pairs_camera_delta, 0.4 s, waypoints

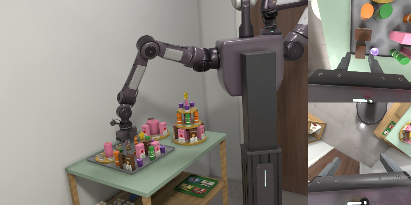R 697 -318 1896, 10 97 23, -99 10 1, 110. L -131 252 1654, 10 97 23, 65 -24 72, 48. Base. Camera 730, -10 -97 -23

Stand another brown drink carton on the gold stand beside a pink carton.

R: position x=-1 y=+0 z=+1 rotation rx=-0.1 ry=+0.0 rz=-0.1 | L: position x=+2 y=+40 z=+14 rotation rx=-0.1 ry=-0.2 rz=-0.2 | base forward=+0 left=+0 turn_left=+0.0
